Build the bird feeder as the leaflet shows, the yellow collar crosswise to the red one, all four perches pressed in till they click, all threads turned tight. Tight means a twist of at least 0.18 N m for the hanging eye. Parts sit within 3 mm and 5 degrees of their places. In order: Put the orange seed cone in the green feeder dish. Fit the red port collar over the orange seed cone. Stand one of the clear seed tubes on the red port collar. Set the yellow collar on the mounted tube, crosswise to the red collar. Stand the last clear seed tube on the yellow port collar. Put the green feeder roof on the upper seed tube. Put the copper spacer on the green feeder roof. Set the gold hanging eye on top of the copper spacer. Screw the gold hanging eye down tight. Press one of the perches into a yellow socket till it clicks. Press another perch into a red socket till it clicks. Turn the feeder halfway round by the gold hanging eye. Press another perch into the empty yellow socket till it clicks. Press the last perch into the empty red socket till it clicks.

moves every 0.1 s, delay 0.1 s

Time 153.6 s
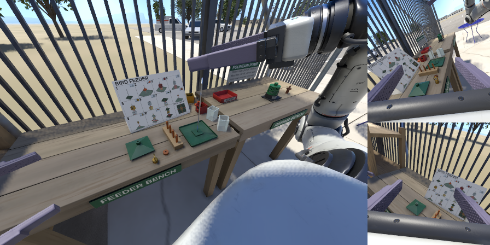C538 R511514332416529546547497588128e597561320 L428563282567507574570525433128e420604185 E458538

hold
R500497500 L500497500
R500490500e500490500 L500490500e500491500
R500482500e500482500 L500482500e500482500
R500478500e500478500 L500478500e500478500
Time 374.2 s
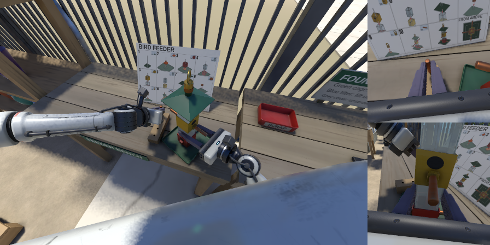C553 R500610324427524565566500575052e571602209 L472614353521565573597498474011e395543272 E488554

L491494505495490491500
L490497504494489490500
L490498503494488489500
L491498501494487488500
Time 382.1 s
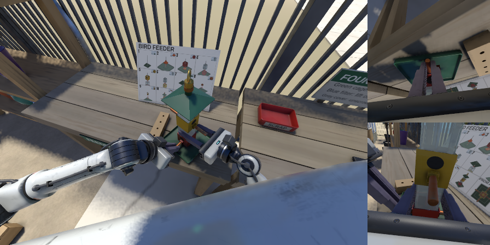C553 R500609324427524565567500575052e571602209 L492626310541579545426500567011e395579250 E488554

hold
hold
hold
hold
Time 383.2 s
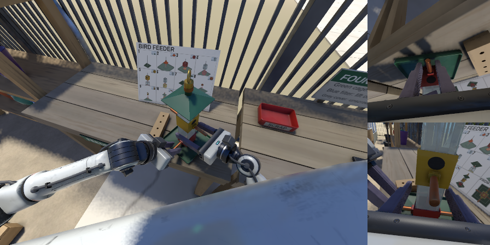C553 R500609324427524564566500575092e571602210 L491626310542579546426500567032e394579249 E488554

R500500500500500500500
hold
hold
hold
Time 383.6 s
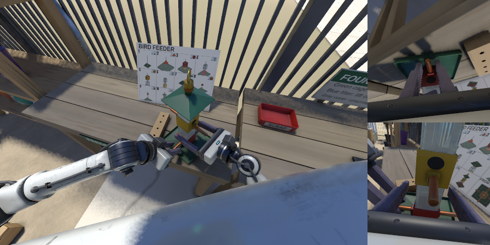C553 R500609324427524564566500575096e571602210 L491626310542579546426500567032e394579249 E488554

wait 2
R503499498 L498498497
R506498495 L495496494
R511496490 L490493489
R516495486 L486491485
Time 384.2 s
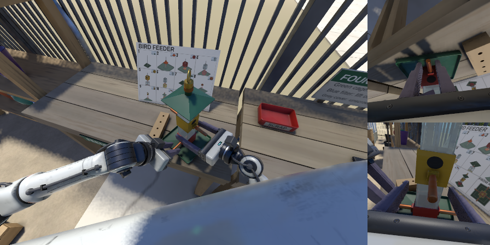C553 R501609323427524564566500575096e573602209 L490625308542579546426500567032e393578248 E488554

R524495483 L482488480
R532495481 L479486477
R538495481 L480486478
R542497483500500499500e537471482 L483488481
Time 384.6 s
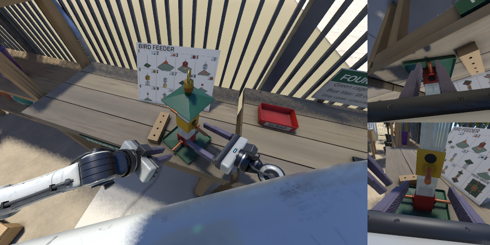C553 R514607315427524564566500575096e584595201 L482619299542579546426500567032e385574241 E488554

R546499486e530470482 L488492486500500500500
R547500488e520473482 L493495492
R543500490 L497497497
R535500492 L499499499
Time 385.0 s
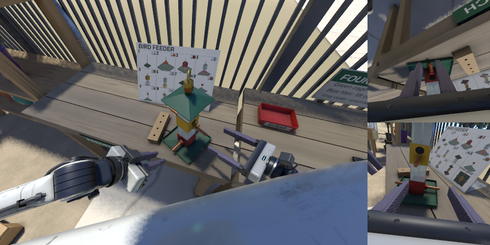C553 R534606309427525564566500575096e597582194 L477616293542578546426500567032e380570235 E488554

R524500494
R515500496
R507500498
hold
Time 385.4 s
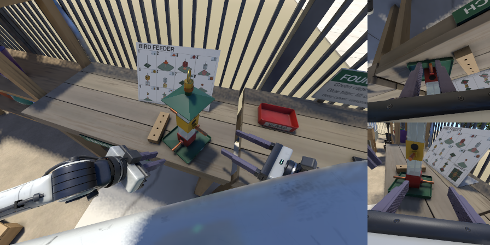C553 R543605307427525564566500575096e598578190 L477616293542578546426500567032e379570235 E488554

hold
hold
hold
hold
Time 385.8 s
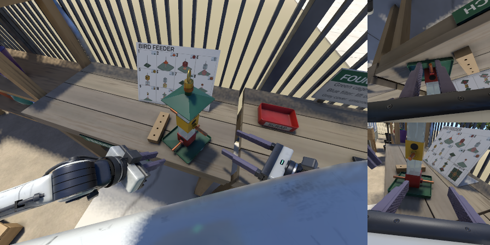C553 R544606307427525564566500575096e598578189 L477616293542579546426500567032e379570235 E488554

hold
hold
hold
hold
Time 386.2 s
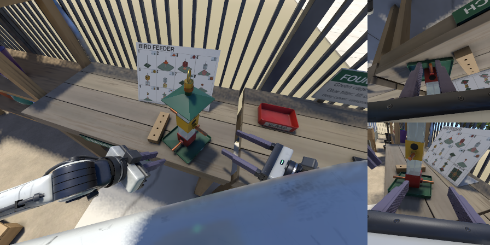C553 R544606307427525564566500575096e598578189 L477616293542579546426500567032e379570235 E488554

done
